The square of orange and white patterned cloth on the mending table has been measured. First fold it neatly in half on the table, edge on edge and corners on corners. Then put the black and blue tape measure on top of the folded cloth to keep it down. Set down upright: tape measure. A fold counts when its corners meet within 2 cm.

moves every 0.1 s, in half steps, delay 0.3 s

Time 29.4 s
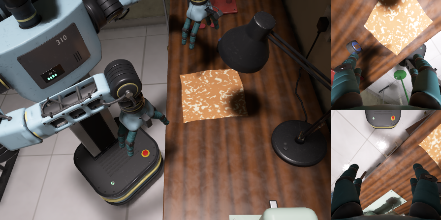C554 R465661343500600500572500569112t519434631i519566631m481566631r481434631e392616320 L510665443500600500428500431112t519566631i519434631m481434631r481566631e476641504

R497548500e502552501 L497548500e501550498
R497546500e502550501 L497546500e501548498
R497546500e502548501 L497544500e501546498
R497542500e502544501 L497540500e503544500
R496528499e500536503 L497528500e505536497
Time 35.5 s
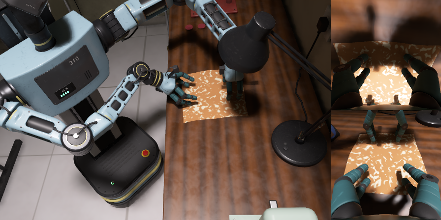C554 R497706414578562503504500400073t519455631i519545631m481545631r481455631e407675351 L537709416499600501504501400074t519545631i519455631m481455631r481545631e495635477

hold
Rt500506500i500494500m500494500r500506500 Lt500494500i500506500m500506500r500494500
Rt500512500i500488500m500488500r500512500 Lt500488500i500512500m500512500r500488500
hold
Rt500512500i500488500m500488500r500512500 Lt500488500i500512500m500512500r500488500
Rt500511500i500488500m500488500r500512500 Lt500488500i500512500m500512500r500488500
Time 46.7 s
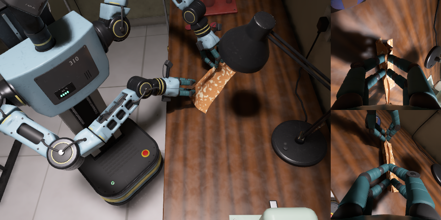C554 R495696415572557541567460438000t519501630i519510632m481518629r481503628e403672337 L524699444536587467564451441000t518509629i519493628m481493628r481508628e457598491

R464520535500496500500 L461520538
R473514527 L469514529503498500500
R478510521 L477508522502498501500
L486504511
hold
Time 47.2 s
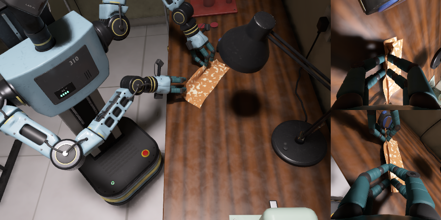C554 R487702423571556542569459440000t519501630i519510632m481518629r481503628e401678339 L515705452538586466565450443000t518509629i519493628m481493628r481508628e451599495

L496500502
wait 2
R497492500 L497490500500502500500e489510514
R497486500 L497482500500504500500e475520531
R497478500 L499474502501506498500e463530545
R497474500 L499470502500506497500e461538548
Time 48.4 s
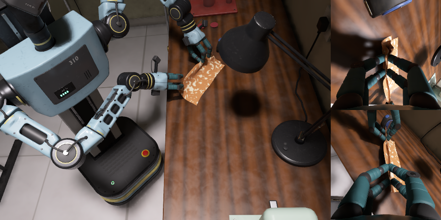C554 R486698424571556543569459440000t519501630i519510632m481518629r481503628e402676339 L513700454536587465562450440000t518509629i519493628m481493628r481508628e441606505

hold
hold
hold
R497500500e503492500 L497500500
Re500490500 Le510494500
Re499486502 Le517484498
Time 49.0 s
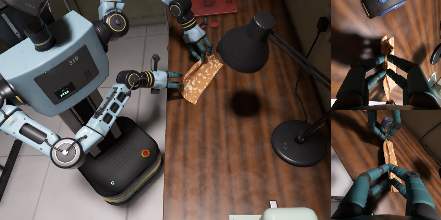C554 R486697424571556543569459440000t519501630i519510632m481518629r481503628e402676339 L514699454535587465562450439000t518509629i519493628m481493628r481508628e440607506

R497500500e496484502 Le525472495
Re495480503 L497500500e533464491
Re493478505 Le541456487
Re492474506 Le548450482
Re491472508 Le557442474
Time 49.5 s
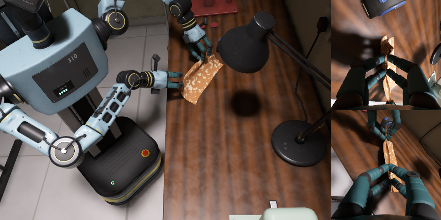C554 R486697424571556543569459440000t519501630i519510632m481518629r481503628e401673339 L513699454535587465562450439000t518509629i519493628m481493628r481508628e444603505

Re491472508 Le564436462
Re491472508 Le568436455
Re491474508 Le566442453
R497498500e494474508 Le560452458
Re494478508 L497496500e551464466
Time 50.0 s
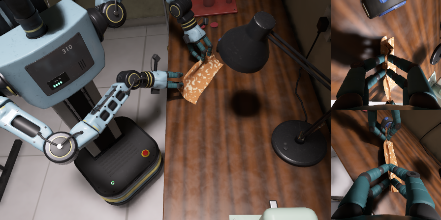C554 R486697424571556543569459440000t519501630i519510632m481518629r481503628e399667341 L514699454535587465562450439000t518509629i519493628m481493628r481508628e456590499

R497496500 Le539474475
Le527484483
hold
hold
hold
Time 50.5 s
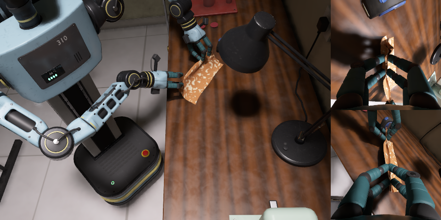C554 R486697424571556543569459440000t519501630i519510632m481518629r481503628e398663342 L514699454535587465562450439000t518509629i519493628m481493628r481508628e466582492

hold
R497500500500498500500 L496500502498496499500
R497502500498496499500 L495504503497490497500
R499504502498494499500 L491508505497484497500
R499506502498494496500 L489512507498478496500e530496463
R497508503498492496500 L488516508497474495500e527504473
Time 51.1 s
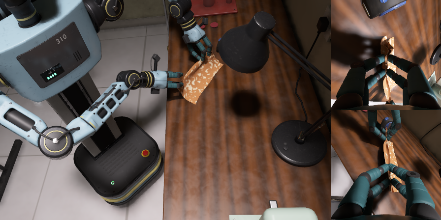C554 R486697424570556543569459441000t519501630i519510632m481518629r481503628e398662342 L513699454537586465563450441000t518509629i519493628m481493628r481508628e468581490

R496510505498492496500 L487516513497472495500e523512488
R498514506498490496500 L485520516497472495500e520518501
R498518509498488496500 L485522519497472495500e520522504
R497522510495488496500 L484524520498476493500e522526505
R497522510495490496500 L484524520499478494500
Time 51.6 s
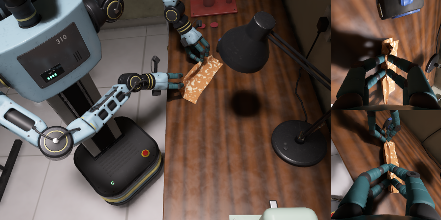C554 R486700425569555546571456445000t519501630i519510632m481518629r481503628e398662342 L512703456545584471571446455000t518509629i519493628m481493628r481508628e473582485

R497520510497492497500 L485520519498484496500
R495516509498494496500 L487514515500488497500
R496508505500496497500
hold
R497500500 L497500500
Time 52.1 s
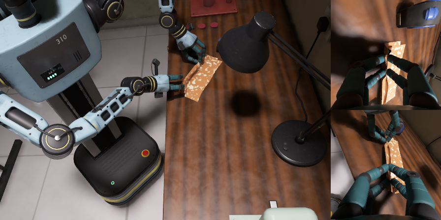C554 R486704427567555550574453452000t519501630i519510632m481518629r481503628e399662343 L509708460552582477575443466000t518509629i519493628m481493628r481507628e477587487

hold
hold
R497492500500502503500 L500494500500502503500
R497486500503502505500 L501488498504506508500
R496474502507504511500 L503478497507512513500
R494464501510506513500 L504470495510516516500
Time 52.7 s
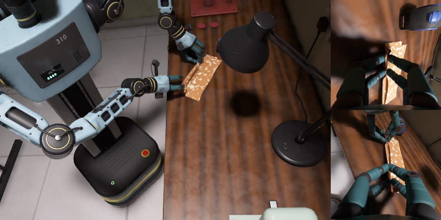C554 R486705428567554550574453452000t519501630i519510632m481518629r481503628e399662343 L508708461552582477575443467000t518509629i519493628m481493628r481507628e477587487

R493454502511510514500 L504460495512520520500
R490448502512510517500 L505454494514522524500
R490444502515512520500 L505452494518522525500t501474483
R490446502516512518500e509478495 L504454493521524525500
R490450502518512520500 L503456490522524523500e478470477
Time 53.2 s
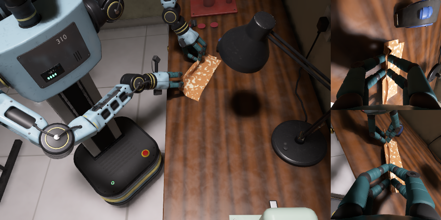C554 R485698428564557551576463446000t519501630i519510632m481518629r481503628e400659342 L509703460540589478577454456000t518509629i519493628m481493629r481507628e471578482

R490452502518514520500 L502460491524522522500e479482491
R487454503518514520500 L505460494528522520500e483490502
R486454504518514520500 L505460494528522520500e488496506
R487456503517512517500 L504460493526522519500e493498505
R487460503516510515500 L499464492523518516500e499500502
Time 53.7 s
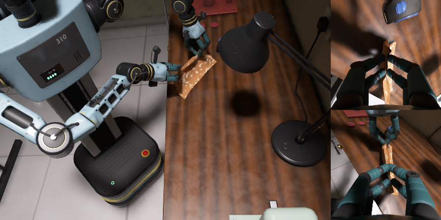C554 R483687428560561552574483434000t519501630i519510632m481518629r481503628e401656341 L510693458518598489574479436000t518509629i519493628m481493629r481507628e465572478

R489468501513508513500 L499470492518514512500e501500498
R492476501508508509500 L498478493514510509500e504500498
R493486502
L497494497503504503500
hold
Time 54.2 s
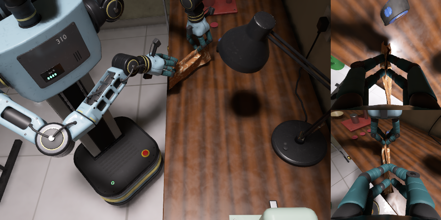C554 R481679429557562554570498428000t519501630i519510632m481518629r481503628e402655340 L511686457507600503566497425000t518509629i519493628m481493629r481507628e464571478

hold
hold
hold
hold
hold
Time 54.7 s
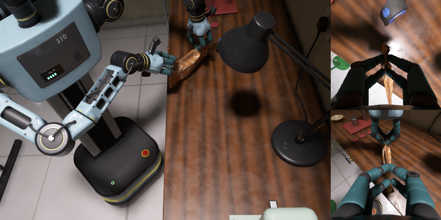C554 R481678429557562554569499427000t519501630i519510632m481518629r481503628e402655340 L511685457506600505565500424000t518509629i519493628m481493629r481507628e465571478

hold
hold
hold
hold
hold
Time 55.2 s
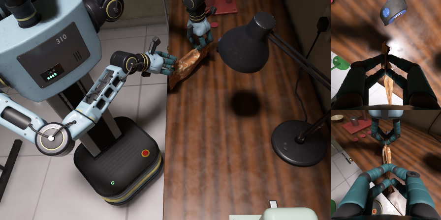C554 R481678429557562554569499427000t519501630i519510632m481518629r481503628e402655340 L511685457506600505565500424000t518509629i519493628m481493629r481507628e465571478

hold
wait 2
R500502497505500504500 L498502499505500504500
R502506494509500508500 L501506496511500509500e525504469
R507516488515500513500 L507512488519500515500e547508443
R514522480520500516500 L514518480525500520500e563516423
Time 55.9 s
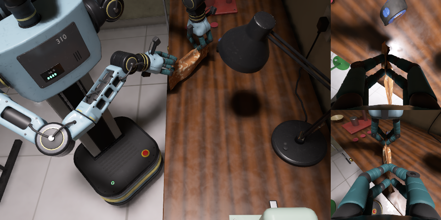C554 R481679429557562554569501427000t519501630i519510632m481518629r481503628e402655340 L510686457504600506565502424000t518509629i519493628m481493629r481507628e465571478

R521530468520502519500 L521522468528500523500e574530413
R527534460522502521500 L527526460528500526500e578546417
R534536455522502521500 L532528454528502526500
R536536452522502518500 L536530449524502525500
R538538451517502514500 L537532448518500520500e564576447
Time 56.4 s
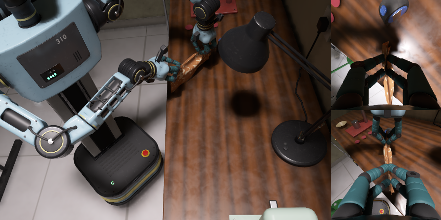C554 R485684424550561562567518428000t519501630i519510632m481518629r481503628e400658340 L514689452490597523563524426000t518509629i519493628m481493629r481507628e478576463

R536538449512504510500 L536534449513500516500e555576457
R535540451509504508500 L536538452508500512500e549578468
R534540453506504505500 L535540454505500509500e543578473
R534540455505502504500 L535542454502500507500e539582478
R533540457503502503500 L534542455502500504500e532580480
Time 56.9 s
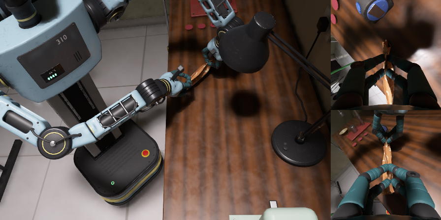C554 R494693413544558569563535430000t519501630i519510632m481518629r481503628e400661343 L523698441474589537556545431000t518509629i519493628m481492629r481507628e492591451

R529536462 L531538458500500503500e523572478
R523530465500504500500 L528532466e516560477
R517522473 L521524474497500500500e508542471
R512514479 L515516479e502526466
R506508489 L509508486e499514473
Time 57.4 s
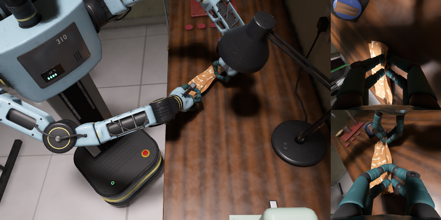C554 R501700405544557570561538431000t519501630i519510632m481518629r481503628e402661349 L530705432471588538555548432000t518509629i519493628m481492629r481507628e498607446

L502502494498502499500e498506483
hold
hold
hold
L497498500
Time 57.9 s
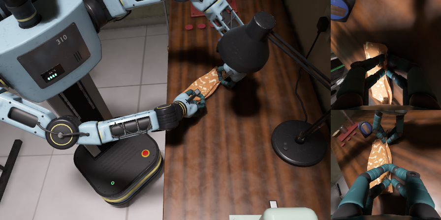C554 R503703402544557569561538430000t519501630i519510632m481518629r481503628e403661351 L532708430471588537554547431000t518509629i519493628m481492629r481507628e498610441

Rt500528478i500456462m500461474r500532469 Li500536471r500464471
Rt500516487i500466476m500470484r500521482 Lt500483490i500526482m500526482r500474482
Rt500492498i500493493m500490496r500494498 Lt500502499i500502497m500502497r500498497
Rt500477501i500515499m500507501r500472503 Lt500517502i500483502m500483502r500517502
Rt500477502i500519501m500511502r500469504 Lt501520503i500478503m500479503r500521503
Rt500481502m500514503r500471503 Lt501518503i500478504m500479504r500522504
Rm500508501r500487501 Lt500510502i500489502m500489502r500511502
R497498500t500496500m500503500r500496500 Lt500509501m500497500r500507501
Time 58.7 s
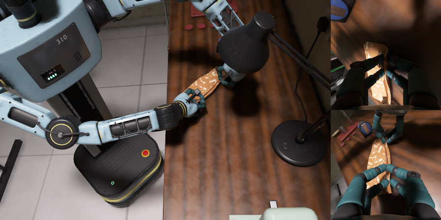C554 R503703403545557569561537430018t519483631i519516630m481520630r481485630e403661351 L532708430471588537554547431020t518519630i519483629m481483630r481517629e498610441

Ri500502500r500501500 Lt500508501r500507501
L500502500498500499500t500509501i500501500r500508501
R498496499 L498500499497500497500t500509502e503502513
L498500499495500496500t500510502r500509502e502500523
L500498500495500496500e504500521
